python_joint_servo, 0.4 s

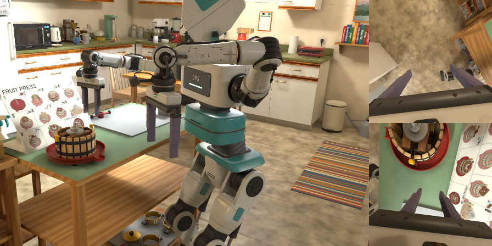R joints 89 66 -78 93 -90 101 -4, 466 -404 144, 0 0 -100, 51 -86 0, 58. L joints -39 136 39 82 125 -86 21, 493 355 244, 0 0 -100, 0 -100 0, 128. Torso joints 318. Base. Camera 962 1222 630, -51 -81 -30, -85 52 4
right.servo_j([1.555, 1.154, -1.360, 1.619, -1.573, 1.766, -0.074])
right.gripper.move(0.058)
left.servo_j([-0.678, 2.371, 0.680, 1.440, 2.185, -1.498, 0.366])
left.gripper.move(0.128)
torso.move(0.318)
base.move(0.000, 0.000, 0.000)

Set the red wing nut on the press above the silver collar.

right.servo_j([1.500, 1.400, -1.345, 1.652, -1.572, 1.730, -0.250])
left.servo_j([-0.677, 2.372, 0.680, 1.441, 2.184, -1.498, 0.367])
